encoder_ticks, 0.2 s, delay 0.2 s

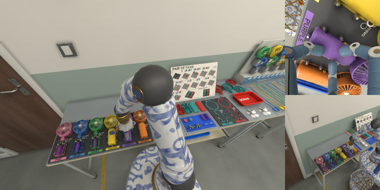R joints -25 22 4 130 -5 28 34, 361 166 41, 1 -1 -100, 100 0 1, 30, tips 0 -25 133, 19 11 133, -19 11 133. Torso joints 504. Base. Camera 19 135 730, 68 -14 -72, -20 -98 0
1758,2302,2097,3527,1991,2365,2433,30,0,-25,133,19,11,133,-19,11,133,504,0,0,2048

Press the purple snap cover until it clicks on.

1754,2325,2093,3527,1987,2342,2438,28,0,-22,133,19,11,133,-19,11,133,504,0,0,2048
